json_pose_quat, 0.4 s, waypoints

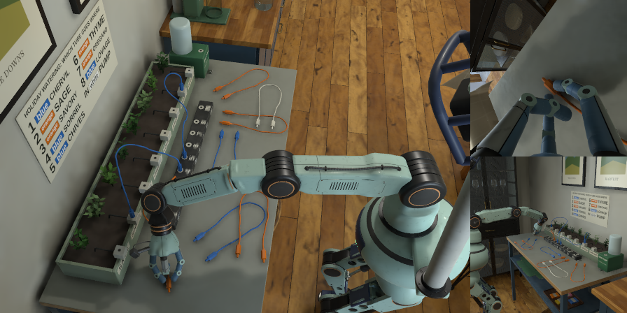R 622 280 848, -19 57 -80, 24 -77 -60, 25, tips 0 26 109, 15 9 147, -15 9 146. Base. Camera 342 780 2072, 11 -63 -77, -99 -17 1
{"arm": {"position": [0.622, 0.280, 0.848], "rotation": [0.311, -0.938, -0.143, 0.052], "gripper": 0.025, "thumb": [0.000, 0.026, 0.109], "index": [0.015, 0.009, 0.147], "middle": [-0.015, 0.009, 0.146]}, "base": [0.000, 0.000, 0.000]}

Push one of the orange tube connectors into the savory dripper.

{"arm": {"position": [0.622, 0.282, 0.842], "rotation": [0.311, -0.938, -0.145, 0.053], "gripper": 0.024, "index": [0.015, 0.008, 0.146]}}
